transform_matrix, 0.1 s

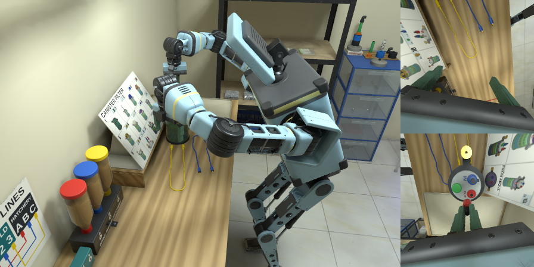R 505 -291 285, -1 0 -100, 100 5 -1, 11. L 542 105 282, 0 0 -100, -73 69 0, 110. Base. Camera 510 1105 977, -7 -82 -57, -100 9 0
right matrix: -0.047 0.999 -0.007 0.505 0.999 0.047 0.001 -0.291 0.002 -0.007 -1.000 0.285; gripper: 0.011
left matrix: -0.689 -0.725 0.000 0.542 -0.725 0.689 -0.002 0.105 0.002 -0.001 -1.000 0.282; gripper: 0.110
base: 0.000 0.000 0.000

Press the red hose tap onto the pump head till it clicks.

right matrix: -0.021 1.000 -0.003 0.522 1.000 0.021 0.003 -0.273 0.003 -0.003 -1.000 0.279; gripper: 0.000
